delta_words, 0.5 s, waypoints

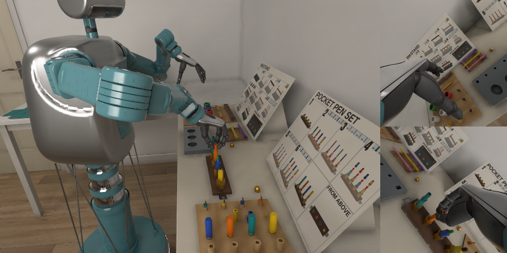R 58 399 741, 6 100 2, 95 -7 31, 2, tips 15 38 124, 24 52 124, 6 59 125. L -14 267 1147, 0 100 0, -100 0 -3, 96, tips 15 12 123, 21 -106 124, 4 -106 125. Base. Camera 492, -3 40 92, 100 7 0

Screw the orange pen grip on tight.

R right 2 away 2 cw 61 close 2t501510496i499497499m499494497 L right 0 B500500500
